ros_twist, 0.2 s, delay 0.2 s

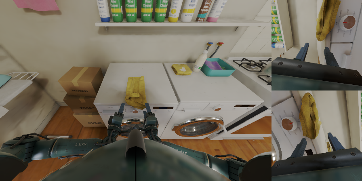R 438 -66 867, 99 11 -8, 10 -10 99, 67. L 429 82 891, 98 -17 -6, -2 22 -97, 49. Base. Head 0 45. Camera 111 0 1359, 71 0 -71, 0 -100 0

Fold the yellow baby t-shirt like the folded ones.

right_twist: {linear: {x: -0.003, y: 0.007, z: -0.022}, angular: {x: -0.11, y: -0.07, z: 0.04}}
right_gripper: {position: 0.071}
left_twist: {linear: {x: 0.000, y: 0.002, z: -0.008}, angular: {x: -0.34, y: 0.03, z: -0.01}}
left_gripper: {position: 0.049}
cmd_vel: {linear: {x: 0.000, y: 0.000}, angular: {z: 0.00}}
head: {pan: 0.00, tilt: 0.00}
